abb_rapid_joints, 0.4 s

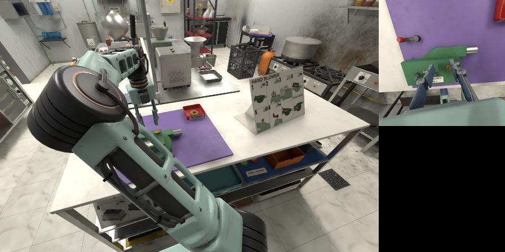R joints -54 45 -69 83 41 81 154, 548 117 153, -1 -2 -100, 18 -98 1, 46. Torso joints 305. Base. Camera 0 109 589, 71 -24 -66, -31 -95 0
MoveAbsJ [-54.5,45.0,-69.3,83.2,41.0,80.9,154.1], vmax, fine, tool0;
g_MoveTo 46.0;
Set_torso [304.8];
Set_base [0.0,0.0,0.0];

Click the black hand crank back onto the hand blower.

MoveAbsJ [-50.2,47.3,-63.1,73.9,40.1,82.8,143.3], vmax, fine, tool0;
g_MoveTo 45.5;
Set_base [0.0,-0.1,0.0];
